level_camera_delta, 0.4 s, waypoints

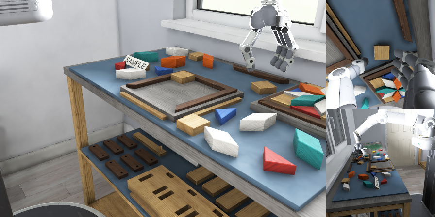R 317 268 915, 5 100 0, 98 -5 17, 67, tips 0 -46 176, 30 44 178, 0 44 178, -30 44 178. Base. Camera 375, 0 42 91, 100 0 0

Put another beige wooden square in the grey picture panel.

R508504505501494499501t500500500i500500500m500500500r500500500 B500500500
